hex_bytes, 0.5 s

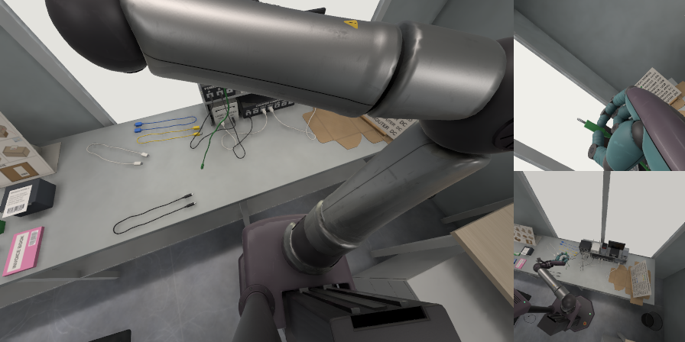R -26 67 405, -5 1 100, 100 0 5, 0, tips 18 36 106, 19 56 108, 7 45 62, -10 43 56, -22 42 51. Base. Head -6 61. Camera 753, 0 87 49, 100 0 0

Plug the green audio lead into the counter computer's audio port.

800817808800800800FFF8008008008008008008008008008008008008008008009822097FB800800
